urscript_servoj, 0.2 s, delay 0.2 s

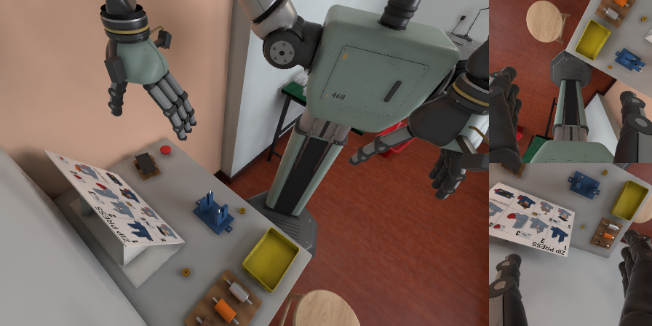R joints -9 135 16 103 -78 46 28, 445 -432 1261, 1 4 -100, -3 100 4, 126, tips 0 -75 145, 23 74 147, 0 74 147, -23 74 147. L joints 137 19 -97 108 -84 45 -91, 409 39 1275, 0 0 -100, 0 -100 0, 126, tips 0 76 145, 23 -74 147, 0 -74 147, -23 -74 147. Torso joints 801. Base. Camera 746 -195 1560, -65 -9 -75, -28 95 13
servoj([-0.1520, 2.3627, 0.2808, 1.8043, -1.3573, 0.7995, 0.4873]) # right
rq_move(0) # right
set_thumb([0.000, -0.075, 0.145]) # right
set_index([0.023, 0.074, 0.147]) # right
set_middle([0.000, 0.074, 0.147]) # right
set_ring([-0.023, 0.074, 0.147]) # right
servoj([2.3991, 0.3260, -1.6952, 1.8890, -1.4641, 0.7896, -1.5851]) # left
rq_move(0) # left
set_thumb([0.000, 0.076, 0.145]) # left
set_index([0.023, -0.074, 0.147]) # left
set_middle([0.000, -0.074, 0.147]) # left
set_ring([-0.023, -0.074, 0.147]) # left
set_torso([0.801])
set_base([0.000, 0.000, 0.0000])

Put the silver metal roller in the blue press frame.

servoj([-0.1456, 2.3073, 0.2514, 1.8145, -1.2121, 0.8484, 0.4701]) # right
servoj([2.4005, 0.3253, -1.6958, 1.8869, -1.4652, 0.7910, -1.5875]) # left
set_base([0.000, 0.000, 0.0003])
